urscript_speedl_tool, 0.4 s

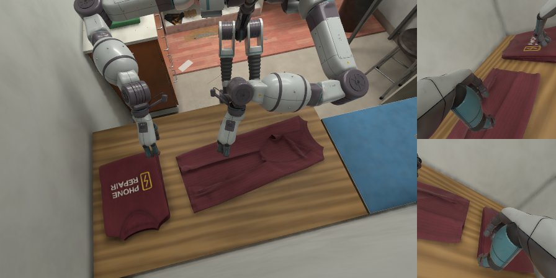R -274 866 358, 1 100 0, 2 0 -100, 49, tips 21 23 153, 30 93 155, 5 93 154. L 31 850 352, 1 100 1, 25 -1 97, 49, tips 21 -23 154, 30 -93 155, 5 -93 155. Base. Camera 1801, -4 92 40, 100 5 0

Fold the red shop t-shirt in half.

speedl(in_tool([0.000, 0.000, 0.000, 0.00, 0.00, 0.00]), a=5) # right
rq_move(150) # right
set_thumb([0.000, 0.000, 0.000]) # right
set_index([0.000, 0.000, 0.000]) # right
set_middle([0.000, 0.000, 0.000]) # right
speedl(in_tool([0.000, 0.000, 0.000, 0.00, 0.00, 0.00]), a=5) # left
rq_move(148) # left
set_thumb([0.000, 0.000, 0.000]) # left
set_index([0.000, 0.000, 0.000]) # left
set_middle([0.000, 0.000, 0.000]) # left
set_base([0.031, 0.068, -0.202])
